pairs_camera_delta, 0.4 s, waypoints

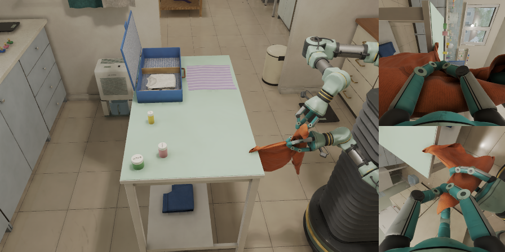R 473 4 1304, -50 77 40, 86 47 17, 1, tips 0 -4 145, 9 -1 147, 2 12 146. L 456 81 1370, -99 12 1, -5 -31 -95, 0, tips 0 2 147, 1 -7 148, -13 3 150. Base. Camera 1855, -1 -75 -66

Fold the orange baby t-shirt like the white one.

R: position x=+2 y=-5 z=-4 rotation rx=+0.2 ry=-0.1 rz=+0.1 grip=+46 thumb thumb_x=+0 thumb_y=+27 thumb_z=-20 index index_x=-39 index_y=-17 index_z=-38 middle middle_x=+29 middle_y=-30 middle_z=-38 | L: position x=+16 y=+0 z=+6 rotation rx=+0.0 ry=+0.8 rz=+0.4 grip=+55 thumb thumb_x=+0 thumb_y=-32 thumb_z=-26 index index_x=-35 index_y=+27 index_z=-40 middle middle_x=+46 middle_y=+16 middle_z=-42 | base forward=-7 left=+0 turn_left=+0.0
